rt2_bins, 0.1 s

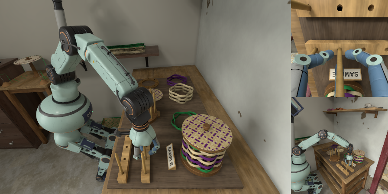R 452 -400 88, 0 0 -100, 50 87 0, 26, tips 0 -21 146, 18 11 147, -18 10 146. Base. Camera 509 -745 591, -8 82 -56, 100 3 -9

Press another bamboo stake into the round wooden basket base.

0 128 128 128 128 128 128 209 128 128 128 128 128 128 128 128 128 128 128 128
